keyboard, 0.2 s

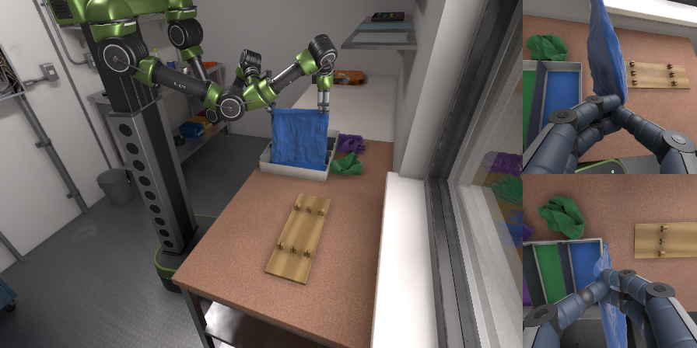R 214 404 995, 4 100 0, -32 2 -95, 0, tips 0 -10 142, 12 -1 144, -12 -2 144. L 12 416 1076, 49 76 -42, -49 -15 -86, 0, tips 0 10 142, 12 2 145, -12 7 141. Base. Camera 768, -4 57 82, 100 6 0

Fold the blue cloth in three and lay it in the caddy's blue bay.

-
